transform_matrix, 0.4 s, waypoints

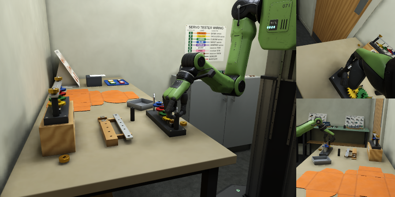R 537 -116 58, 2 2 -100, 99 10 3, 8, tips 17 30 106, 18 62 108, 7 45 63, -10 42 56. Base. Camera 1042 402 312, -58 -78 -24, -80 59 0
matrix: -0.103 0.994 0.024 0.537 0.995 0.102 0.020 -0.116 0.018 0.026 -1.000 0.058; gripper: 0.008; thumb: 0.017 0.030 0.106; index: 0.018 0.062 0.108; middle: 0.007 0.045 0.063; ring: -0.010 0.042 0.056
base: 0.000 0.000 0.000

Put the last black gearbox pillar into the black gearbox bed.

matrix: -0.101 0.995 0.024 0.537 0.995 0.101 0.018 -0.116 0.015 0.026 -1.000 0.058; gripper: 0.014; thumb: 0.017 0.026 0.106; index: 0.017 0.068 0.108; middle: 0.007 0.044 0.071; ring: -0.010 0.041 0.064
